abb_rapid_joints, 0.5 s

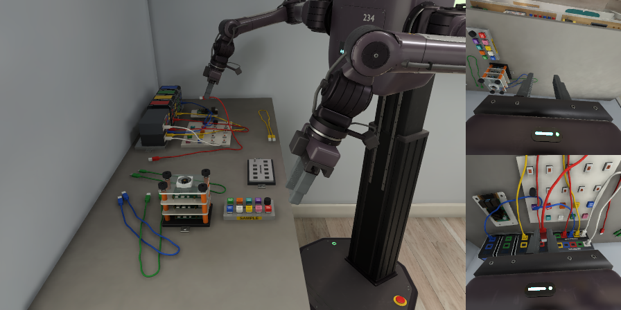R joints 98 114 -108 107 -59 -13 107, 349 -587 151, 34 -17 -92, 45 89 0, 13. L joints 93 65 -89 100 -72 -1 97, 555 293 249, 34 -17 -93, 47 88 1, 40. Torso joints 782. Base. Camera 922 760 640, -40 -79 -47, -88 47 -3
T_ROB_R: MoveAbsJ [97.8,113.5,-107.8,106.9,-58.9,-13.1,106.7], vmax, fine, tool0;
T_ROB_R: g_MoveTo 12.7;
T_ROB_L: MoveAbsJ [93.4,65.3,-88.7,100.0,-72.1,-0.8,96.7], vmax, fine, tool0;
T_ROB_L: g_MoveTo 40.2;
Set_torso [781.5];
Set_base [0.0,0.0,0.0];

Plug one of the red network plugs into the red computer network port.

T_ROB_R: MoveAbsJ [93.2,93.1,-115.9,81.4,-45.2,-4.5,108.7], vmax, fine, tool0;
T_ROB_R: g_MoveTo 0.4;
T_ROB_L: MoveAbsJ [93.5,65.5,-88.6,100.3,-72.1,-0.9,96.9], vmax, fine, tool0;
Set_base [0.1,-0.1,0.0];
